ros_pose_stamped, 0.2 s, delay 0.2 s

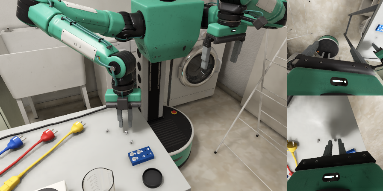R 527 -409 38, 15 -4 -99, 40 92 2, 20. L 571 -91 227, 0 0 -100, 0 -100 0, 110. Camera 1022 -559 507, -75 33 -57, 40 92 0
right_pose: {position: {x: 0.5274, y: -0.4089, z: 0.0383}, orientation: {x: 0.204, y: 0.976, z: -0.006, w: 0.078}}
right_gripper: {position: 0.0203}
left_pose: {position: {x: 0.5706, y: -0.0914, z: 0.2270}, orientation: {x: -1.000, y: 0.000, z: 0.001, w: 0.001}}
left_gripper: {position: 0.1100}

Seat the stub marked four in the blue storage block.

right_pose: {position: {x: 0.5267, y: -0.4090, z: 0.0285}, orientation: {x: 0.197, y: 0.977, z: -0.011, w: 0.078}}
left_pose: {position: {x: 0.5706, y: -0.0916, z: 0.2269}, orientation: {x: -1.000, y: 0.000, z: 0.000, w: 0.000}}
